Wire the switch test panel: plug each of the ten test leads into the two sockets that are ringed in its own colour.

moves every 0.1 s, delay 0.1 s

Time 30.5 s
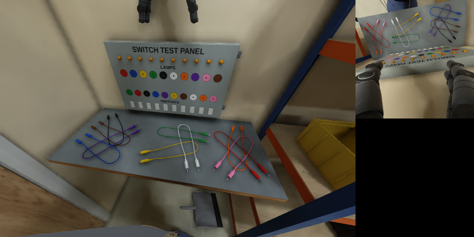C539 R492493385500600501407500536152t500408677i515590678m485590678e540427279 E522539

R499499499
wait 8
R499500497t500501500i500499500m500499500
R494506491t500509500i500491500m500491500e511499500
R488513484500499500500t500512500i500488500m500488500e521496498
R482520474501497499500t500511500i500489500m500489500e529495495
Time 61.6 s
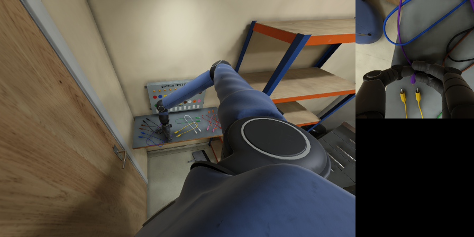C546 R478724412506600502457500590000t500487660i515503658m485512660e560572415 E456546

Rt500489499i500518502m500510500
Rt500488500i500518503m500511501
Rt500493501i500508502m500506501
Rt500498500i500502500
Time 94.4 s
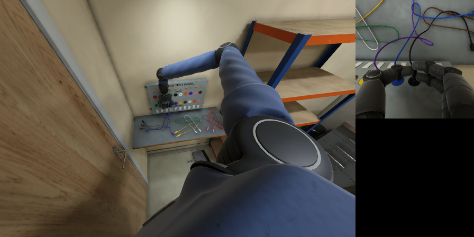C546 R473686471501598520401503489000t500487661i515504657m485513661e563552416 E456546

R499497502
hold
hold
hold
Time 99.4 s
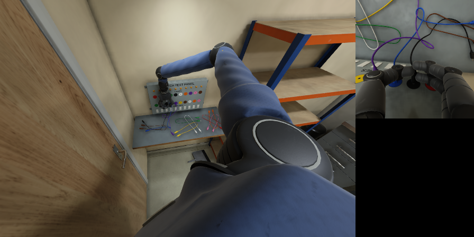C546 R473686473503600509402504481000t500488659i515504658m485512660e557552417 E456546

R499498508
R498498509
R498497510
R498497509
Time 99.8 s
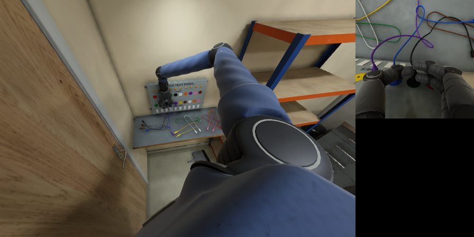C546 R473687475503600509402504481000t500488659i515504658m485512660e556552418 E456546

R498497510
R498496510
R498495510
hold
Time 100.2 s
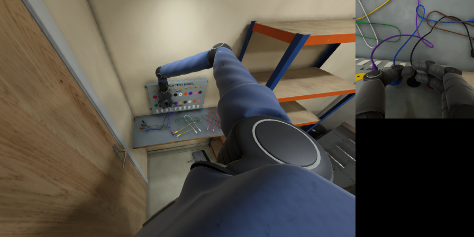C546 R473687475503600509402504481000t500488659i515504658m485512660e555553418 E456546

hold
R499495506t500517487i500490493m500482490
R499496503t500506494i500501497m500493495
R499497502t500493500i500513501m500505499
R500497500t500489500i500517502m500509500
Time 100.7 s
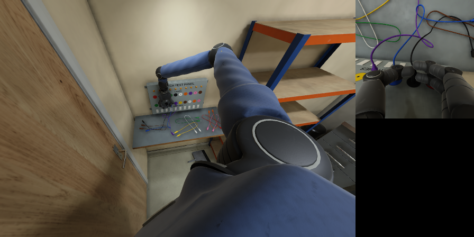C546 R473687475503599510402504481000t500487658i515506658m485512660e556553418 E456546

R500496499t500488501i500517503m500511501
R501496495t500490501i500510502m500508501
R502491490t500492502i500503500m500503500
R504483484t500496501
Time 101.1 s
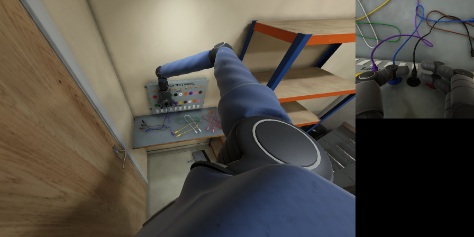C546 R473686473503600510402504482025t500475659i515523661m485523660e557552416 E456546

R511478474t500501500m500499500
R521478466t500503499
R532485464t500504499e540492492
R542492466499503500500t500502500e545494489
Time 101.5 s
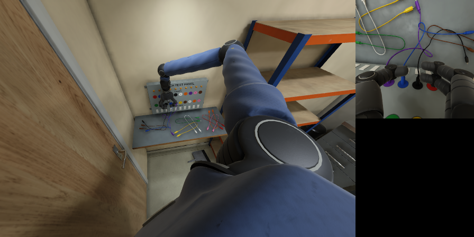C546 R482678460502599510402504482024t500476658i515522660m485522660e573548414 E456546

R550496475499515501500
R555498485499529501500
R554497496499538502500
R550497502499542503500
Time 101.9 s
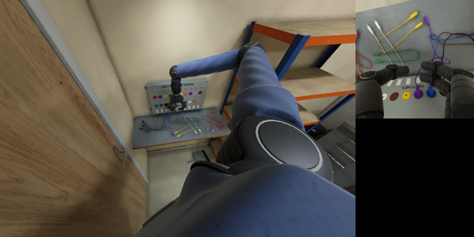C546 R501678454503600509401502511023t500476659i515522660m485522660e589549409 E456546

R548497504499543503500
R546496505500543502500e530502485
R546496505501543502500e529501485
R546497505502543502500e529502484
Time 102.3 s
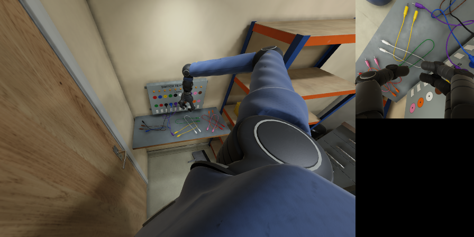C546 R522677456503600507428498570023t500476659i515522660m485522660e606552401 E456546

R550503505502541501500
R550512506502536501500
R538530504501523500500
R522545502501509500500
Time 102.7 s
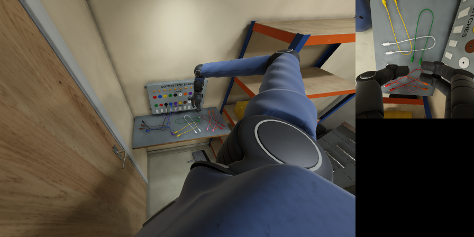C546 R544681460504600507478494597023t500476659i515522660m485522660e619552393 E456546

R508552500501502500500
R501552499
R499546498e478510514
R499538497
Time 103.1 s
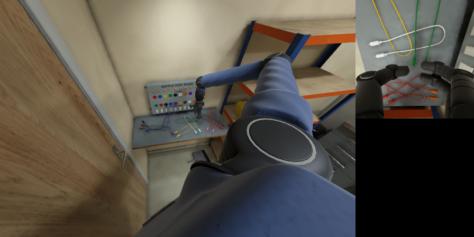C546 R548704460505600506483495598023t500477659i515522660m485522660e615557395 E456546

R499527498
R500520497
R500511498500500500500
hold
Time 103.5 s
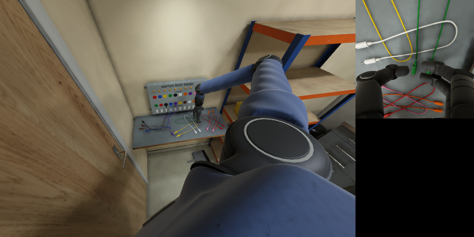C546 R548716460505600507482494598023t500477659i515522660m485522660e609560399 E456546

R499499499
hold
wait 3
R500508500500506500500
R500517502500510500500
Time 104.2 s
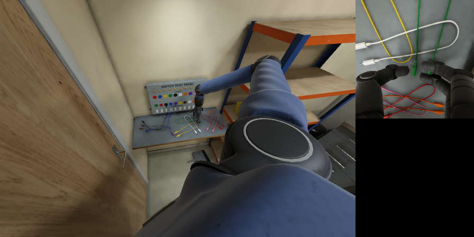C546 R548717460505600507482494598023t500477659i515522660m485522660e608561399 E456546

R500517502501507500500
R501513500t500504500i500496500m500496500
R500507498i500495500m500495500
R500502498t500501500i500495500m500495500
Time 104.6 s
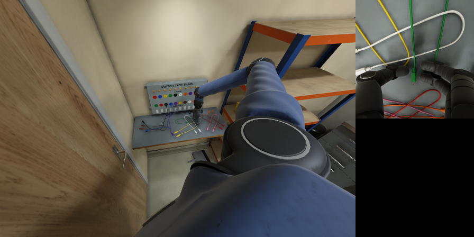C546 R548725461506600507492494599020t500478658i515521660m485520660e604564401 E456546

Rt500498500i500495500m500495500
Ri500495500m500495500
R500502499499500500500i500495500m500495500
Ri500495500m500496500
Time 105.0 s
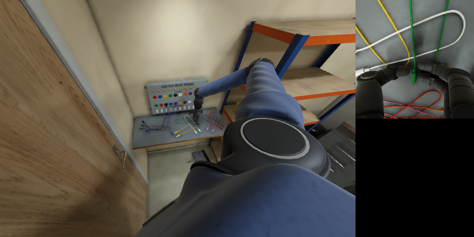C546 R548725462506600508492493599015t500478658i515515660m485516660e604564402 E456546

Rt500499501i500495500m500496501
R501502497i500495500m500496501
Ri500495500m500497501
Ri500495500m500496501
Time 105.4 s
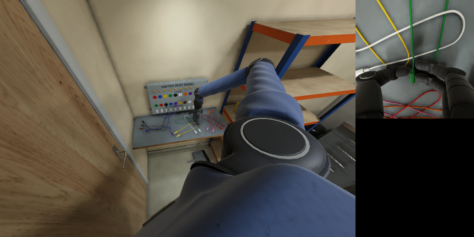C546 R548725462506600508492493599010t500478658i515510660m485511659e604564402 E456546

Ri500495500m500496501
Rt500504500i500498499m500499500
Rt500505500i500498498m500499499
Rt500506500i500498498m500498499
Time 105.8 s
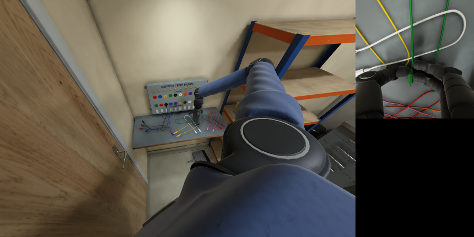C546 R548725462506600507492494599005t500479657i515505660m485507660e604564402 E456546

Rt500506499i500497498
Rt500506499
Rt500506498i500496498m500496498
Rt500507498m500495498
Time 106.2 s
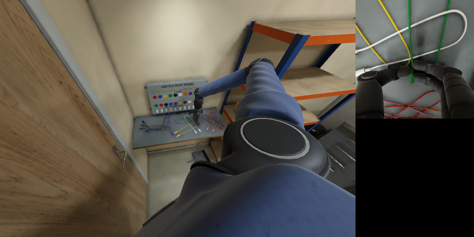C546 R548725461506600506492494600003t500481658i515505659m485508660e604564402 E456546

R500495499
R500487499t500508498i500496498m500494498
R500474499t500508497i500495498m500493497
R500460499t500509496i500495498m500492497e513486494
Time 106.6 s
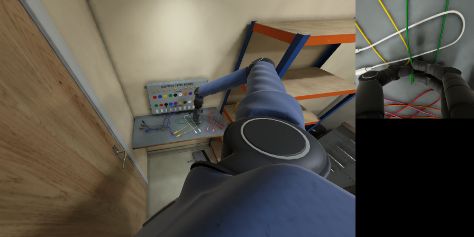C546 R548722461506600506492494600001t500482659i515503659m485508660e607562400 E456546

R501449498t500509495i500494497m500491496e516484492
R500442498t500510495i500494497e518486490
R499440498t500511494i500493497m500490495e517489490
R498439499m500489495e515489491
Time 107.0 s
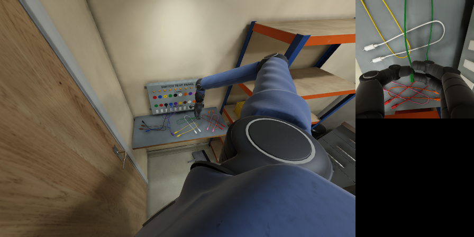C546 R548700461505600507492493599000t500482659i515502659m485508661e617556394 E456546

R490441498499493500500t500512493i500493496e509490495
R479445496499484500500m500488494
R467453494499473499500t500513492i500493495
R458464492498462499500t500514492m500487493
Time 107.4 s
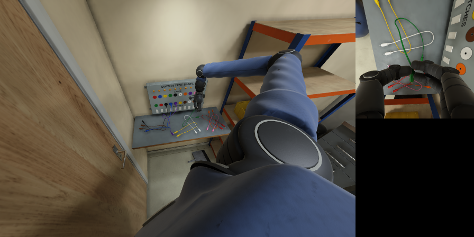C546 R543677460503600507481493598000t500482660i515501660m485508661e620552392 E456546

R454472492498456499500
R456478492498455499500e476492515
R458480491498455499500t500515491i500492495m500486493e475491515
R458479492498456499500e474491516
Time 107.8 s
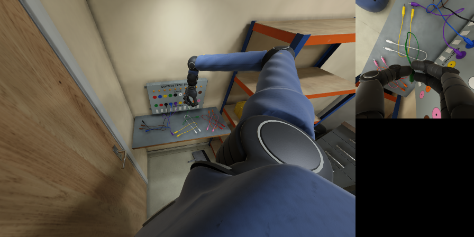C546 R522664457500600506422496562000t500483660i515501659m485508661e610548398 E456546

R455478493499455499500t500516490i500491494m500485492e469493517
R452479494499456499500e464490518
R449485499499464499500t500517489m500484491e457490520
R448491508499475499500e450487521
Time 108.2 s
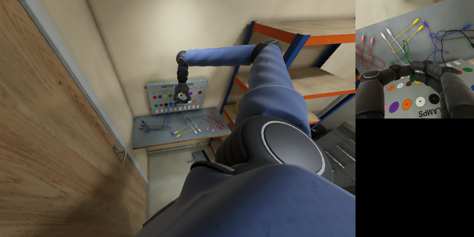C546 R502655455499600504400499500000t500483660i515500659m485508662e595543406 E456546

R458501515500486499500t500518488i500491493e452486518
R474511522500495500500i500490493m500483490e465494512
R489513521
R497511516t500519487m500482490
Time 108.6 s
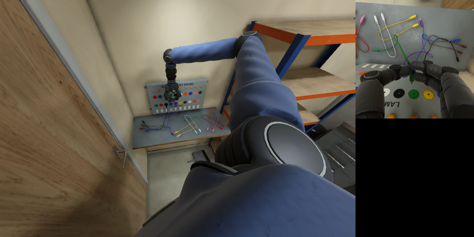C546 R487657461500600503402500482000t500483660i515500659m485508661e581539411 E456546

R499506510t500520487i500490493
R500502504t500518488i500491493m500483490
Rt500515491i500494496m500486493
R500499498501500500500t500512493i500496497m500488494
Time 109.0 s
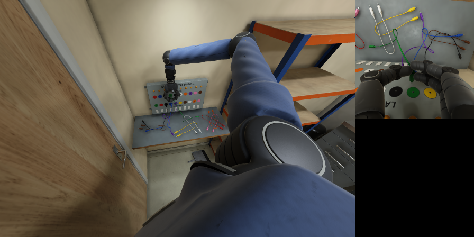C546 R486661467499600503402500483000t500483660i515499659m485508662e577541412 E456546

hold
hold
hold
R497497502505501501500
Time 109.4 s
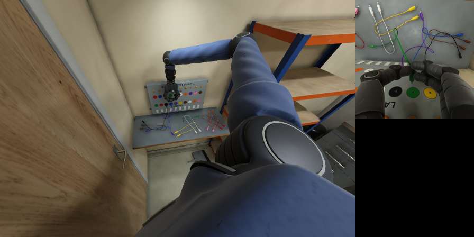C546 R486661467499600504402500482000t500483661i515500659m485508662e577541412 E456546

R495496505509501502500
R496496507508501502500
R497497508506501501500
R497499507
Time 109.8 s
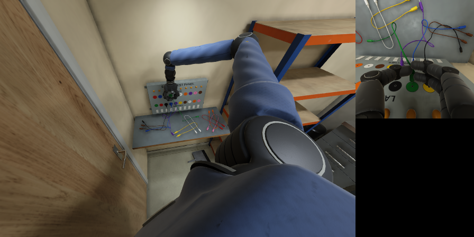C546 R484660470497599513401499484000t500483661i515500659m485508662e579541412 E456546

R498500504
R499501502
R500500502
R500498502
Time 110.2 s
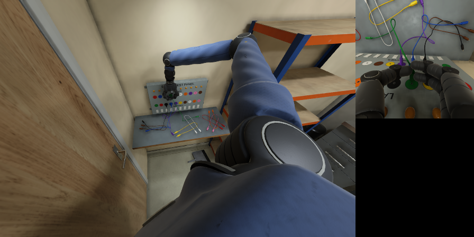C546 R484661472497599515401500484000t500483661i515500659m485508662e578541412 E456546

R500498503t500514491i500493495m500486493
Rt500516489i500492494m500485491
R500498501t500518488i500490493m500483490
Rt500520486i500489492m500481489
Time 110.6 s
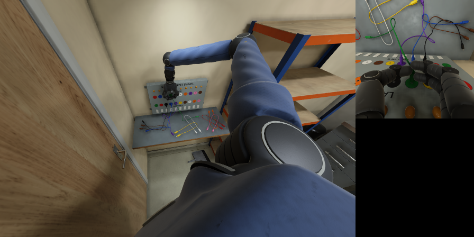C546 R483661474497599515401500484000t500483660i515500659m485508662e577542413 E456546

Rt500522485i500488491m500480488
Rt500523484i500487490m500479487
R500498501
R500498503
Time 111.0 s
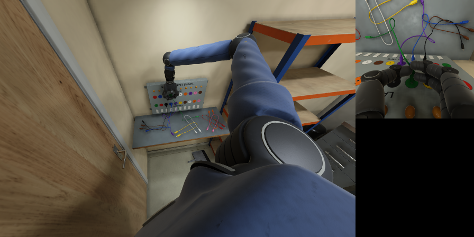C546 R483661474497599515401500484000t500483661i515499659m485508662e577542413 E456546

hold
R500498501
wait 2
R499498503
R499498504
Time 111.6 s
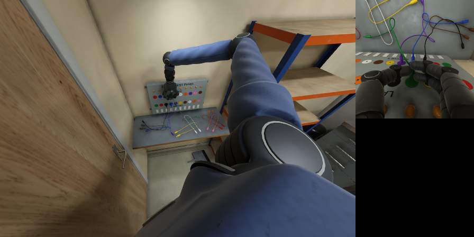C546 R483661474497599515401500484000t500483661i515499659m485508662e577542413 E456546

hold
hold
R500498502t500520486i500491492m500482489
R500498500t500510493i500503497m500494494
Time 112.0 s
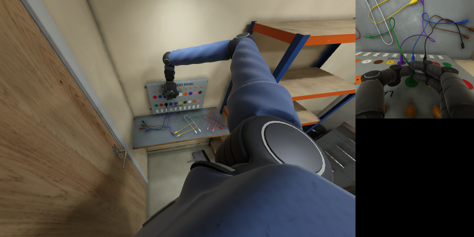C546 R483661475497599515401500484000t500483661i515499659m485508662e577542413 E456546

R500498499t500497499i500517501m500508498
Rt500493498i500520501m500513498
R500497498t500492499i500522502m500514500
Rt500493499i500512501m500509500
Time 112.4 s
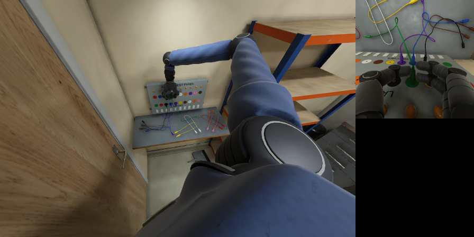C546 R483661475497599515401499484013t500480659i515514659m485516659e577542412 E456546

R503499496497498499500t500498500i500505501m500503501
R505501497493497499500
R504501498i500499500
Rt500501500
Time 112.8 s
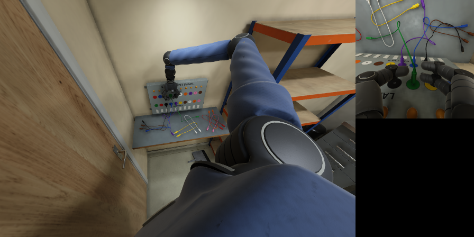C546 R485662474498600509402499482024t500476659i515523660m485522660e576542413 E456546

R500498498
Rt500505500i500496500m500495500
Ri500495500
Ri500495500m500495500
Rt500503500i500495500m500494500
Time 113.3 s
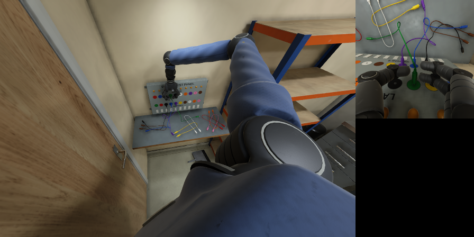C546 R485662474498600509402499481017t500480659i515520660m485519660e576542413 E456546

Rt500503500i500495500m500495500
Rt500503500i500495500m500495500
Rt500504500i500495500m500498500
Rt500504500i500495500m500500499
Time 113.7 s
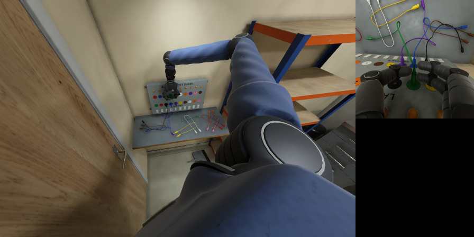C546 R485662474498600509402499481008t500483659i515514660m485514661e576542413 E456546

Rt500504500i500495500
Rt500504500i500495500
Rt500499500i500499500
Rt500502498i500499499m500497499
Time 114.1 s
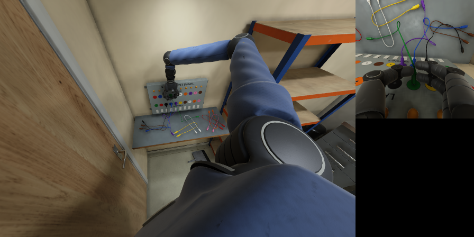C546 R485662474498600509402499481001t500487659i515509660m485514660e576542413 E456546

Rt500502498i500498499m500495499
Rt500503498
Ri500498499
Rt500504498m500496498
Ri500499499m500495498
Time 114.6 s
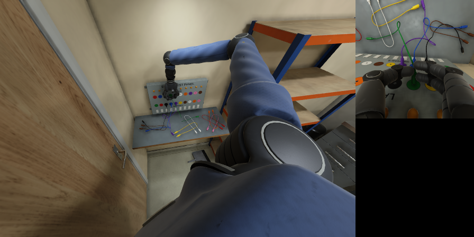C546 R485662474498600509402499481000t500488659i515505659m485513660e576542413 E456546

Rt500505497i500498499
Rm500494498
Rt500506497i500498499m500494497
Rt500506496i500498499m500493497
Rt500507496
Ri500497499m500492497
Rt500508495
Ri500497498m500491496
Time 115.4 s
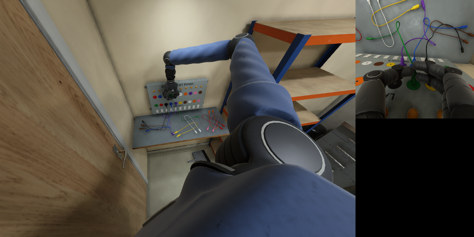C546 R485662474498600509402499481000t500488659i515504658m485513660e576542413 E456546

Rt500509495i500497498
Ri500496498m500490496
Rt500510494i500496498m500490495
R500499499t500510493m500489495
Rt500511493i500497498m500488495
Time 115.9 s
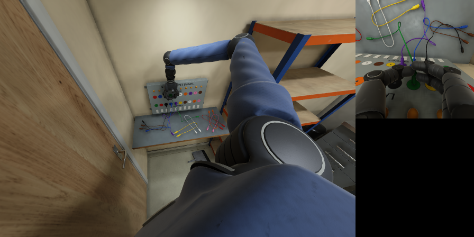C546 R485662474498600509402499481000t500489659i515502657m485514661e576542413 E456546

Ri500496498
hold
Rt500512492m500487494
R500499500
R500498502t500513491i500495497m500486493
R499498504
R499498506t500514491m500485493
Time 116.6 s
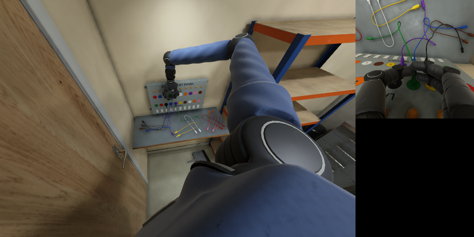C546 R485662474498600509402499481000t500489659i515501657m485514661e576542413 E456546

R499498507
R498498509t500515489i500494496m500484492
R498500508
R498500509t500516489i500493496m500483492
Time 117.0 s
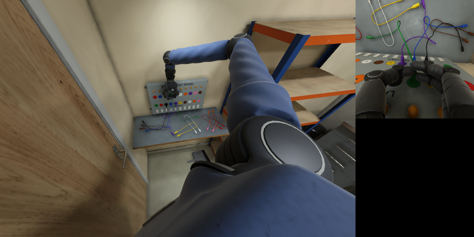C546 R484662476498600509402500481000t500489659i515501657m485514661e574542414 E456546

R498499510
R498498510t500517488i500493495m500482491
R498498510
Rt500518487i500492494
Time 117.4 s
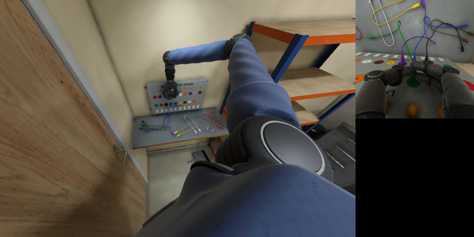C546 R484662478498600508402500481000t500489659i515500657m485514661e573542415 E456546

hold
Rt500519486m500481490
hold
R497499511
R497500512t500520485i500491493m500479489
R497500513e491496502
R497499513e491496502
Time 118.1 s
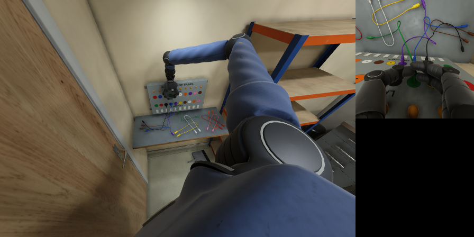C546 R484662478498600508402500481000t500489659i515500657m485514661e573543416 E456546

R497498513e492500502
Re493502502
hold
hold
R498498509t500518486i500493494m500481490
